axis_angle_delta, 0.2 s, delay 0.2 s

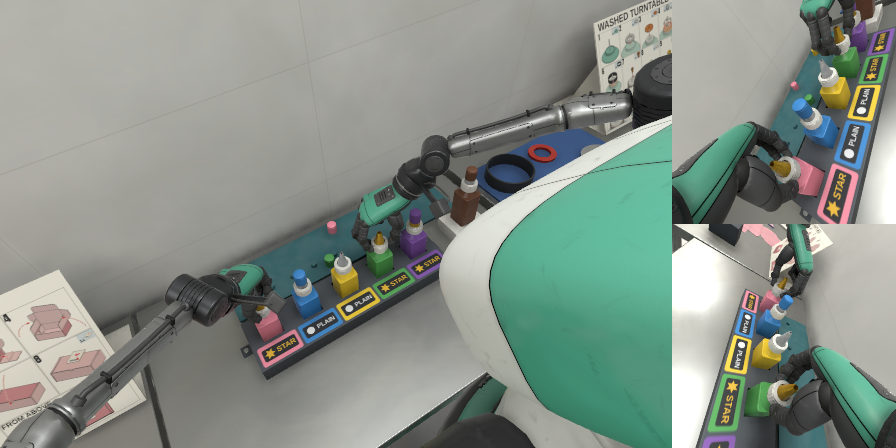R 480 -94 125, -1 -1 -100, 39 92 -1, 27, tips 15 26 124, 24 68 125, 6 68 125, -10 40 59, -21 40 53. L 480 177 125, -1 1 -100, -79 61 1, 27, tips 15 -26 124, 24 -68 125, 6 -68 125, -10 -40 59, -21 -40 53. Base. Camera 45 194 776, 61 -27 -74, -50 -86 -10

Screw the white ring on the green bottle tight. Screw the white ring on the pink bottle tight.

right position: -0.1 0.0 0.0; rotation: 0.00 -0.01 -1.00 26.3; gripper: 1.3; thumb: 0.1 1.6 -0.4; index: -0.1 -0.8 -0.2; middle: 0.0 -0.8 -0.3; ring: -0.1 0.2 -0.3; little: 0.0 0.2 -0.3
left position: 0.2 0.1 0.0; rotation: -0.01 0.00 -1.00 26.0; gripper: 1.3; thumb: 0.1 -1.6 -0.4; index: -0.1 0.9 -0.2; middle: 0.0 0.8 -0.3; ring: 0.0 -0.1 -0.3; little: 0.0 -0.1 -0.3
base: 0.0 0.0 0.0
